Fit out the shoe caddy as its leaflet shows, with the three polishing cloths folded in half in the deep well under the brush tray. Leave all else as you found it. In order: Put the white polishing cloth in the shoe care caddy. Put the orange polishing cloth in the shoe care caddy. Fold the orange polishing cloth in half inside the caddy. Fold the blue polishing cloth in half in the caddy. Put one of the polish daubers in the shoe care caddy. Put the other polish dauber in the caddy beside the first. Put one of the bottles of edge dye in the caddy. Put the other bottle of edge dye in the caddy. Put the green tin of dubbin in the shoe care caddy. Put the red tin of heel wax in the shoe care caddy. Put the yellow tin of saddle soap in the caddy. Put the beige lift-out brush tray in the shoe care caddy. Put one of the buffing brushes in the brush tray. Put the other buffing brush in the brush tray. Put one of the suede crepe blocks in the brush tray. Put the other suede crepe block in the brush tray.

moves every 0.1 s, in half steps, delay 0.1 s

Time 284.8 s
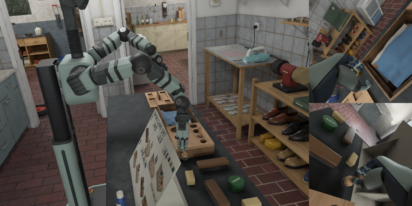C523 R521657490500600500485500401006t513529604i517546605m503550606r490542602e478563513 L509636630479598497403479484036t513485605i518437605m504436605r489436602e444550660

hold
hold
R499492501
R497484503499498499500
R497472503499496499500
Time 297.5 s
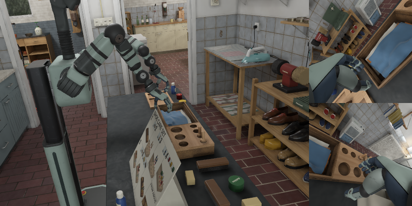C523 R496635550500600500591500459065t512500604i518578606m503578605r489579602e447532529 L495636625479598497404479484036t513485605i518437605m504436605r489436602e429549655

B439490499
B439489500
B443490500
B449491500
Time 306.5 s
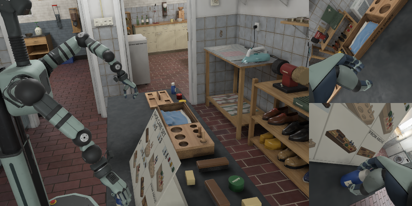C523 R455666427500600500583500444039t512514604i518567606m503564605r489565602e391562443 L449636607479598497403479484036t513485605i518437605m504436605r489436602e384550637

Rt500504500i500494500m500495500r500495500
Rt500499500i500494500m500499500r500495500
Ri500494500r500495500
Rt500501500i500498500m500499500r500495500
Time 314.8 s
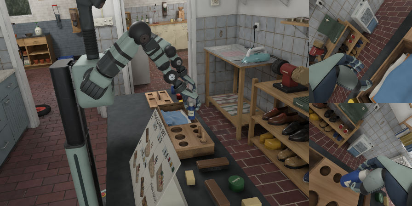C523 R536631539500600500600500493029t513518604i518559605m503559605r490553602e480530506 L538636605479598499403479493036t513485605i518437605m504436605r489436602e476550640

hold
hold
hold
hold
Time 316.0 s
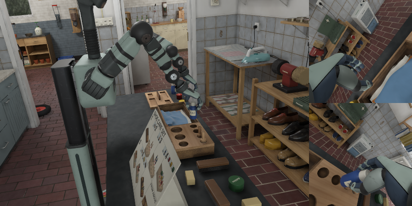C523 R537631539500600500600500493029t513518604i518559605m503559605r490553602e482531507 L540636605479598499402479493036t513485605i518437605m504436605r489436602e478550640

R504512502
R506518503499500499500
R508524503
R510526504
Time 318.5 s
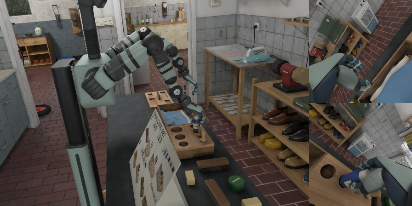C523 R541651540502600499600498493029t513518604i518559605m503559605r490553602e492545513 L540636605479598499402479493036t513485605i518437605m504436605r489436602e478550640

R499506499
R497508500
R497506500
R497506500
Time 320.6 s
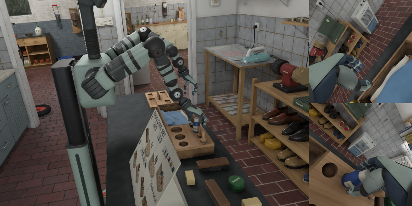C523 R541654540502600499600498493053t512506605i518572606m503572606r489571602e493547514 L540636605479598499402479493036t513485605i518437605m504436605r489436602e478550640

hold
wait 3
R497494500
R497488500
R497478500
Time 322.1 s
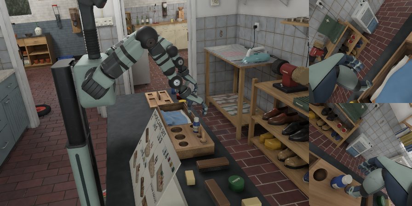C523 R542637538502600499600498491054t513506604i518573606m503573606r489573602e486536510 L540636605479598499402479493036t513485605i518437605m504436605r489436602e478550640

R511482442501518501500
R515486428500524500500
R516490421500526500500
R516492418500526500500
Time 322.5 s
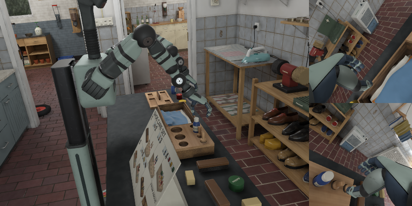C523 R545633525501600499597499475054t513506604i518573606m503573606r489573602e485533504 L540636605479598499402479493036t513485605i518437605m504436605r489436602e478550640

R516492418500526500500e504510460
R516492418500528500500
R516494421501526501500
R515494431501522501500
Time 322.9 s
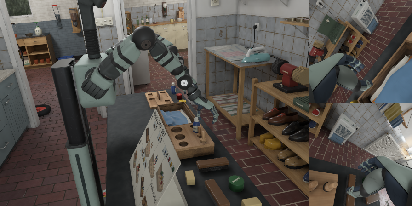C523 R549632507500600500590500456054t513506604i518573606m503573606r489573602e484534495 L540636605479598499402479493036t513485605i518437605m504436605r489436602e478550640

R511494442500520500500
R507494461499514499500
R503496477499508499500
R500498489500504500500
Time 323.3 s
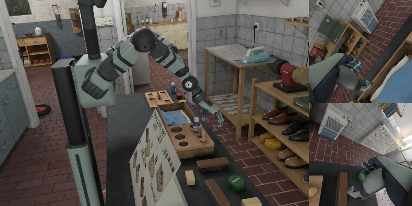C523 R552631496500600500584500445054t513506604i518573606m503573606r489573602e484535491 L540636604479598499402479493036t513485605i518437605m504436605r489436602e478550640

hold
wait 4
R497498503
hold
hold
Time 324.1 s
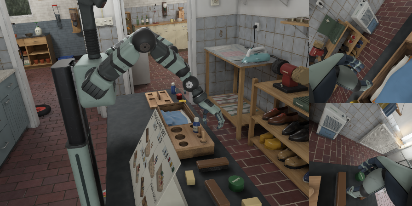C523 R552631495500600500583500444054t513506604i518573606m503573606r489573602e484536490 L540636605479598499402479493036t513485605i518437605m504436605r489436602e478550640

hold
L496498510500498500500t500503500i500497500m500497500r500497500
L494498522501496499500t500506500i500493500m500494500r500493500
L490496542500494497500t500509500i500490500m500491500r500490500
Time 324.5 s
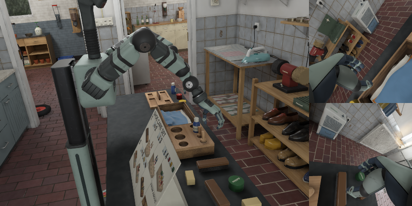C523 R552631495500600500583500444054t513506604i518573606m503573606r489573602e484536490 L539636606479598499403479492039t513486605i518435605m504435605r489435602e477550641

L489496561500490494500t500511500i500489500m500489500r500489500
L485496575500486494500t500510500i500491500m500490500r500491500
L482494586502484496500m500494500
L482494589502486496500
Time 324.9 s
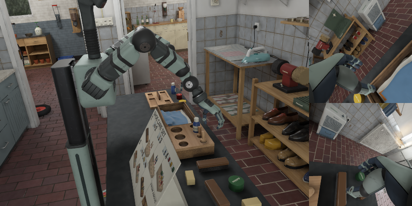C523 R552631495500600500583500444054t513506604i518573606m503573606r489573602e484536490 L537635620483598497403483483062t512498605i518423605m504423605r489423602e472549649

L484494590502486493500
L484494587502484493500e462512550
L484494587503484494500e462516547
L484494587502484496500e462514541
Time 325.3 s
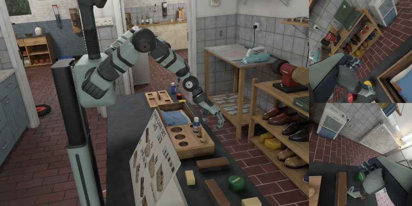C523 R552631495500600500583500444054t513506604i518573606m503573606r489573602e484536490 L534634639488599497405487472066t512500605i518422605m504422605r489422602e463550661

L484494587502484496500
L484496587503486494500
L485496586503486494500
L486498587502486496500
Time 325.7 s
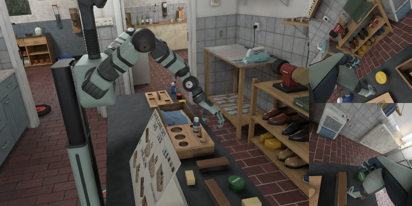C523 R552631495500600500583500444054t513506604i518573606m503573606r489573602e484536490 L531634656491600497408491462066t512500605i518422605m504422605r489422602e454552669

L486498587502488496500
L486500587503488497500
L488500589503488497500
L488500586503488497500
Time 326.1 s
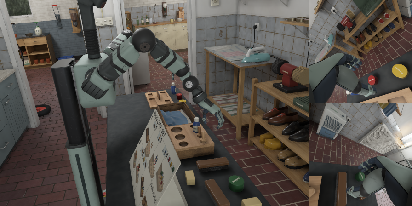C523 R552631495500600500583500444054t513506604i518573606m503573606r489573602e484536490 L528634678494600497412494452066t512500605i518422605m504422605r489422602e446556675

L487500585503486497500
L488498586502486496500e491520511
L486498587502488496500e491522511
L486500587503488497500
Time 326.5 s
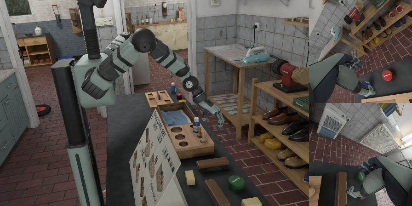C523 R552631495500600500583500444054t513506604i518573606m503573606r489573602e484536490 L525634698497600498417496444066t512500605i518422605m504422605r489422602e442559678

L487500585503488497500
L489502579503488497500
L488508569503490497500
L492514552503492497500
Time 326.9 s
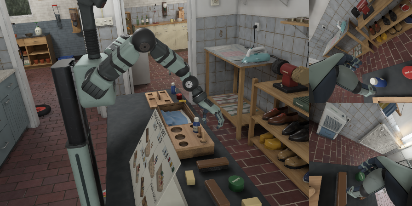C523 R552631495500600500583500444054t513506604i518573606m503573606r489573602e484536490 L523635717499600499423499437066t512500605i518422605m504422605r489422602e442562679

L493522534
L497528517501498499500
L498528504
L499520499
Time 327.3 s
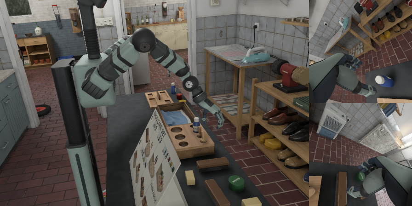C523 R552631495500600500583500444054t513506604i518573606m503573606r489573602e484536490 L522641724500600500424500435066t512500605i518422605m504422605r489422602e444566679

L497510497
hold
L497500497
L497498497
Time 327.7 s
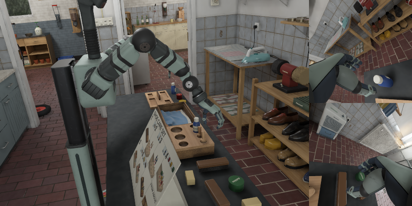C523 R552631495500600500583500444054t513506604i518573606m503573606r489573602e484536490 L522643724500600500424500435066t512500605i518422605m504422605r489422602e445567679

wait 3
L497496497
L496496496
hold
L497496497
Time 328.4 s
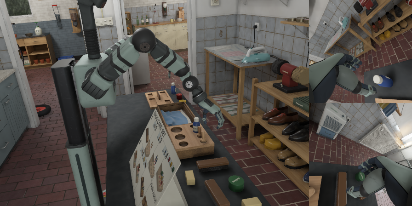C523 R552631495500600500583500444054t513506604i518573606m503573606r489573602e484536490 L522643724500600500424500435066t512500605i518422605m504422605r489422602e444567679

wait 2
L497500497
L497506497
L497514497
L497518497
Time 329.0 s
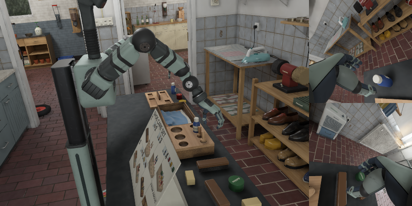C523 R552631495500600500583500444054t513506604i518573606m503573606r489573602e484536490 L522644723500600500424500435066t512500605i518422605m504422605r489422602e444567679

L497526497
L497530497
L496530498
L496528498
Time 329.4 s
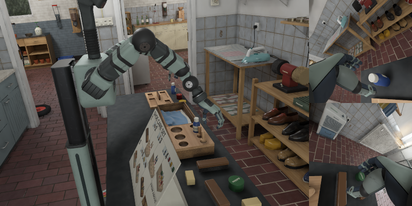C523 R552631495500600500583500444054t513506604i518573606m503573606r489573602e484536490 L522650723500600500424500435066t512500605i518422605m504422605r489422602e446570679

L497528497
L497526497
L497526497
L497526497
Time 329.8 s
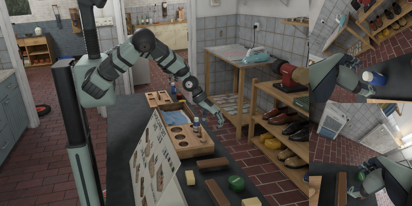C523 R552631495500600500583500444054t513506604i518573606m503573606r489573602e484536490 L521657723500600500424500435066t512500605i518422605m504422605r489422602e448573679

L497526497
L497524497
L497520497
L497516497
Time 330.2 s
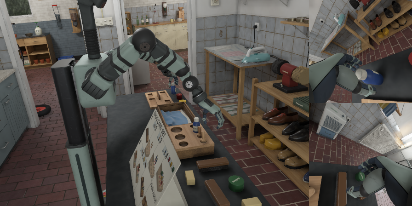C523 R552631495500600500583500444054t513506604i518573606m503573606r489573602e484536490 L521663723500600500424500435066t512500605i518422605m504422605r489422602e450577678

L497510497
L499504499
L499500499
hold
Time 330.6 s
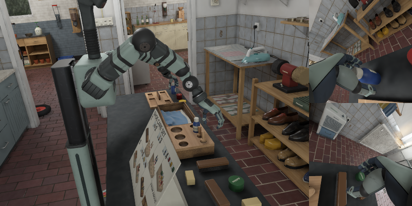C523 R552631495500600500583500444054t513506604i518573606m503573606r489573602e484536490 L521666723500600500424500435066t512500605i518422605m504422605r489422602e451578678

hold
Lt500498500i500503500m500503500r500503500
Lt500496500i500505500m500505500r500504500
Lr500504500
Lt500496500i500505500m500505500r500504500
L497498497t500496500i500505500m500505500r500505500
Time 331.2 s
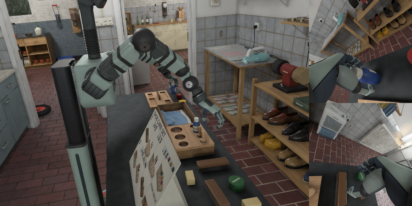C523 R552631495500600500583500444054t513506604i518573606m503573606r489573602e484536490 L521666723500600500424500435058t513497605i518426605m504426605r489425602e451579678

Lt500496500i500505500m500505500
Lt500496500i500505500m500505500r500505500
Lt500496500i500505500m500505500r500505500
Lt500496500i500505500m500505500r500505500
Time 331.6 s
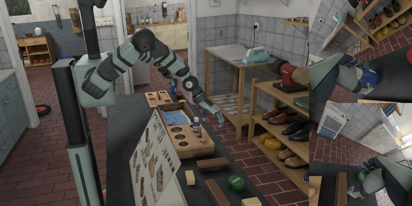C523 R552631495500600500583500444054t513506604i518573606m503573606r489573602e484536490 L521666723500600500424500435048t513493605i518432605m504432605r489431602e451579678

Lt500496500i500505500m500505500r500505500
Lt500496500i500505500m500505500r500505500
Lt500496500i500505500m500505500r500505500
Lt500496500i500505500m500505500r500506500
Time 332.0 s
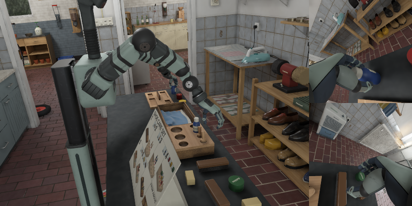C523 R552631495500600500583500444054t513506604i518573606m503573606r489573602e484536490 L521666723500600500424500435037t513488605i518438605m504438605r489437602e451579678

Lt500495500i500505500m500505500r500506500
Lt500495500i500506500m500505500r500506500
Lt500496499i500502499m500501499r500506500
Lt501490498i500505499m500502499
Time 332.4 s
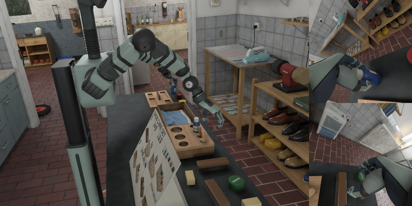C523 R552631495500600500583500444054t513506604i518573606m503573606r489573602e484536490 L521666723500600500424500435031t513486605i518443606m504442606r489444602e451579678

Lt501483496i499507497m500503498
Lt501482496i499509497m500505498
Lt501482496i499511497m500507498
Lr500501500
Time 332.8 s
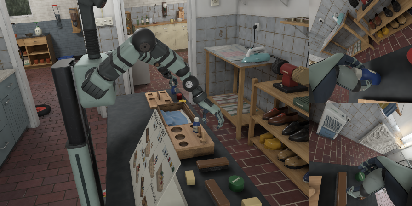C523 R552631495500600500583500444054t513506604i518573606m503573606r489573602e484536490 L521666723500600500424500435029t513483604i518442605m503441605r489447602e451579678

hold
hold
L497490497
L497482497
L499474499
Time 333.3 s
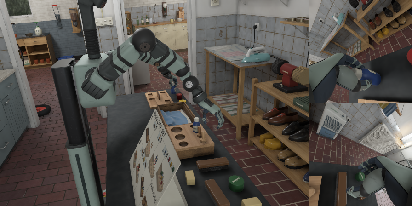C523 R552631495500600500583500444054t513506604i518573606m503573606r489573602e484536490 L521666723500600500424500435029t513484604i518443605m503442605r489448602e451578678

L497464497
L497454497
L497448497
L497448491e487480504
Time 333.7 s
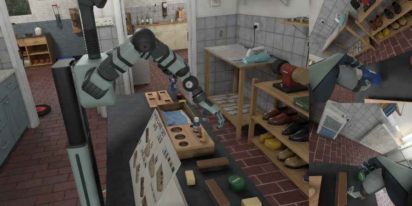C523 R552631495500600500583500444054t513506604i518573606m503573606r489573602e484536490 L521658723500600500424500435029t513484604i518443605m503442605r489448602e448574679

L498448486500502500500e483482505
L499452470500504500500
L500456453500508500500
L499460435500512500500
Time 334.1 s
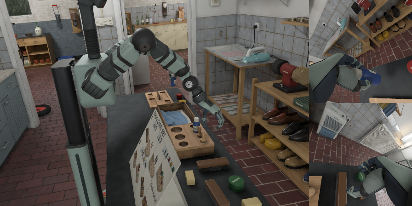C523 R552631495500600500583500444054t513506604i518573606m503573606r489573602e484536490 L522649720500600500423500436029t513484604i518443605m503442605r489448602e444569680

L501462422500514500500
L501464417500514500500
L501468414500514500500
L502474410499516501500
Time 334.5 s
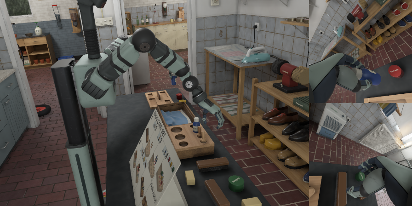C523 R552631495500600500583500444054t513506604i518573606m503573606r489573602e484536490 L522641705500600500418500443029t513484604i518443605m503442605r489448602e438565681

L505480410499518501500
L505488407500518500500
L507494405500516500500
L508496404500518500500e526488487
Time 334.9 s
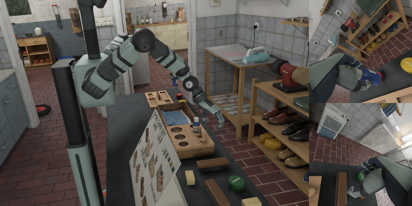C523 R552631495500600500583500444054t513506604i518573606m503573606r489573602e484536490 L524637682500600500410500456029t513484604i518443605m503442605r489448602e438561680

L507496403500518500500t500483496e530490485
L505496404500518500500
L505496404499518499500
L505498404497518500500
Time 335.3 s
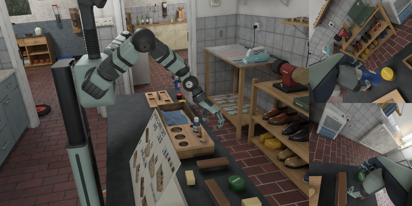C523 R552631495500600500583500444054t513506604i518573606m503573606r489573602e484536490 L526636661500600500405500469029t512484604i518443605m503442605r489448602e444558677

L508496404500518500500
L507496403500518500500
L507496405500516500500
L507498405500516500500
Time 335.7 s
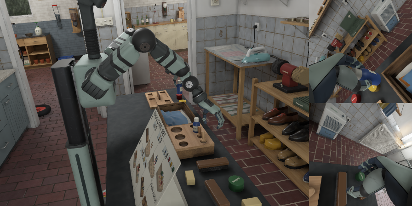C523 R552631495500600500583500444054t513506604i518573606m503573606r489573602e484536490 L528636643500600500402500480029t512484604i518443605m503442605r489448602e453553670

L505498404500518500500e548492457
L507496405500518500500
R497498500 L507496405499518499500
L507496405499518499500
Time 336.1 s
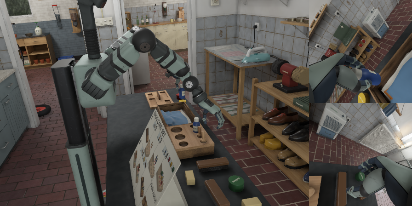C523 R552631495500600500583500444054t513506604i518573606m503573606r489573602e484536490 L531636620500600500400500495029t512484604i518443605m503442605r489448602e463550660

L505496404500518500500
L505498404500518500500
L505498407500518500500
L507496408500516500500e534506443
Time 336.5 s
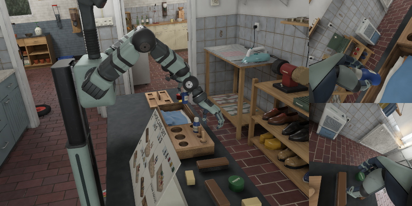C523 R552631495500600500583500444054t513506604i518573606m503573606r489573602e484536490 L533636601500600500400500507029t512484604i518443605m503442605r489448602e473548648

L505498412499516501500
L505502418499514499500
L505504424499512499500
L503504428500512500500
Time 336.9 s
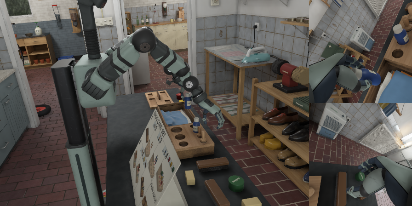C523 R552631495500600500583500444054t513506604i518573606m503573606r489573602e484536490 L535636580500600500402500520029t512484604i518443605m503442605r489448602e479549635

L503506434500510500500
L504506435499508499500
L504506435499508499500
L503510442500508500500
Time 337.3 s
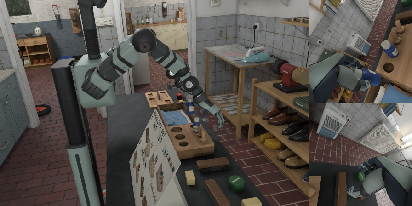C523 R552631495500600500583500444054t513506604i518573606m503573606r489573602e484536490 L537638565500600500404500527029t512484604i518443605m503442605r489448602e483551623

L503512451500508500500
L501516463
L501520477500504500500e510526482
L500522492t502483497
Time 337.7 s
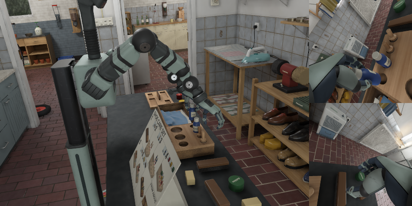C523 R552631495500600500583500444054t513506604i518573606m503573606r489573602e484536490 L538641555500600500405500531029t512484604i518443605m503442605r489448602e486554614

L497520500
L497514503
L499508501
L497504500
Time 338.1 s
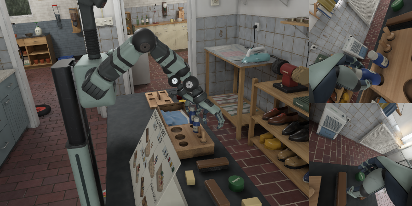C523 R552631495500600500583500444054t513506604i518573606m503573606r489573602e484536490 L538646554500600500405500532029t512484605i518443605m503442605r489448602e487558612

hold
L497498503
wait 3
L497498503
L497498506
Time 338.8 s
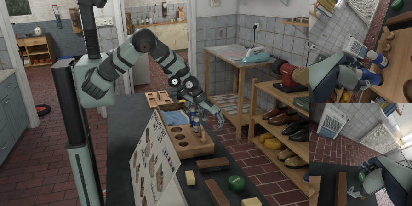C523 R552631495500600500583500444054t513506604i518573606m503573606r489573602e484536490 L538646554500600500405500532029t512484605i518443605m503442605r489448602e487558612

hold
L498498504
hold
hold
L499500501
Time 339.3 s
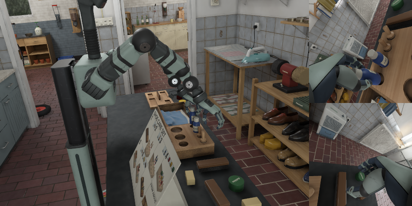C523 R552631495500600500583500444054t513506604i518573606m503573606r489573602e484536490 L538646554500600500405500532029t512484605i518443605m503442605r489448602e487558613

L499502501
L497506500
L497508500501500499500
L500508500
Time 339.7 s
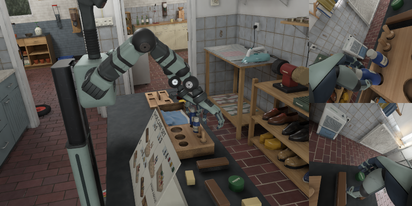C523 R552631495500600500583500444054t513506604i518573606m503573606r489573602e484536490 L538647554500600500405500532029t512484605i518443605m503442605r489448602e487559612

L500508500
L499506501
L499504501
L499500501500500497500
